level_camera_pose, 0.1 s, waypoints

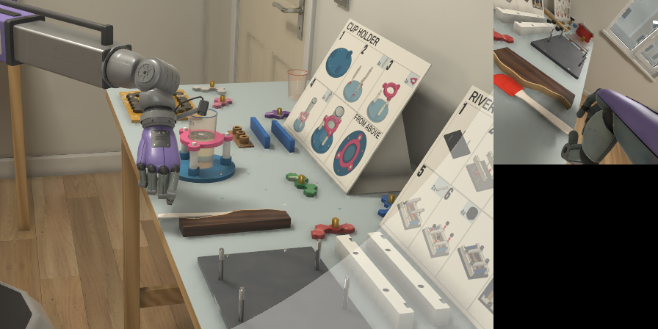R -117 627 1369, 0 100 0, 15 0 -99, 11, tips 17 26 103, 17 69 105, 6 36 87, -9 32 79, -18 32 70. Base. Camera 659, 2 37 93, 100 -4 0
R471657592500600500515500401011t500500500i500500500m500500500r500500500l500500500 B500500500

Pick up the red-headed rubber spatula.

R470657591500600500513500401011t500499500m500501499r499500499 B500501500
